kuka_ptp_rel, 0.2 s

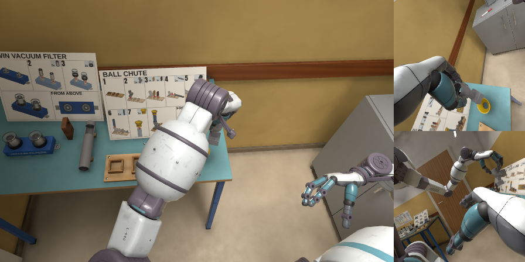R joints -27 35 -3 131 115 -66 -27, 184 -75 999, -52 79 -32, 70 61 37, 119, tips 21 -14 152, 30 130 154, 6 130 154. L joints 51 45 -43 122 65 -75 -17, 579 98 1094, 23 7 -97, -32 95 -1, 41, tips 22 -25 153, 30 -86 154, 6 -87 154. Torso joints 569. Base. Camera 141 450 1803, 50 -31 -81, -46 -88 5

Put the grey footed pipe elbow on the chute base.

R: PTP_REL {A1 0.06, A2 0.00, A3 -0.07, A4 0.00, A5 -0.07, A6 0.04, A7 0.07}
L: PTP_REL {A1 -0.03, A2 0.04, A3 0.03, A4 -0.05, A5 0.06, A6 0.05, A7 -0.07}
L: GRIP(25.8)
SET_base({forward 0.3, left 0.4, turn_left 0.01})
